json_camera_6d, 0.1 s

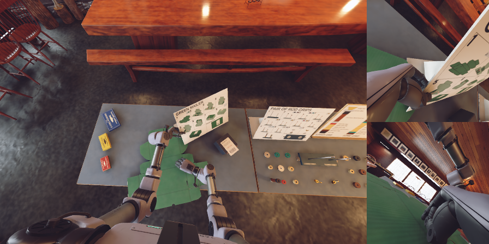R -49 304 881, -64 -3 76, -63 -55 -55, 0, tips 21 44 80, 20 46 124, 5 43 74, -11 40 66, -27 38 59. L 4 76 870, 94 17 29, 21 37 -90, 0, tips 13 -47 122, 22 -59 124, 5 -61 124, -12 -62 121, -30 -58 109. Base. Head 8 68. Camera 1766, 0 -37 -93
{"right": {"position": [-0.049, 0.304, 0.881], "rotation": [-0.439, 0.832, -0.338, -0.627, -0.553, -0.548], "gripper": 0.000, "thumb": [0.021, 0.044, 0.080], "index": [0.020, 0.046, 0.124], "middle": [0.005, 0.043, 0.074], "ring": [-0.011, 0.040, 0.066], "little": [-0.027, 0.038, 0.059]}, "left": {"position": [0.004, 0.076, 0.870], "rotation": [0.259, -0.912, -0.318, 0.213, 0.375, -0.902], "gripper": 0.000, "thumb": [0.013, -0.047, 0.122], "index": [0.022, -0.059, 0.124], "middle": [0.005, -0.061, 0.124], "ring": [-0.012, -0.062, 0.121], "little": [-0.030, -0.058, 0.109]}, "base": [0.000, 0.000, 0.000], "head": [0.140, 1.194]}

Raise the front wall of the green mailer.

{"right": {"position": [-0.050, 0.287, 0.892], "rotation": [-0.447, 0.834, -0.322, -0.660, -0.551, -0.510], "gripper": 0.000, "thumb": [0.021, 0.044, 0.080], "index": [0.021, 0.046, 0.124], "middle": [0.005, 0.043, 0.075], "ring": [-0.011, 0.040, 0.066], "little": [-0.027, 0.038, 0.059]}, "left": {"position": [-0.005, 0.080, 0.880], "rotation": [0.214, -0.908, -0.360, 0.152, 0.395, -0.906], "gripper": 0.000, "thumb": [0.021, -0.079, 0.101], "index": [0.020, -0.041, 0.116], "middle": [0.005, -0.051, 0.120], "ring": [-0.012, -0.059, 0.121], "little": [-0.030, -0.059, 0.109]}, "base": [0.000, 0.000, 0.000], "head": [0.137, 1.194]}
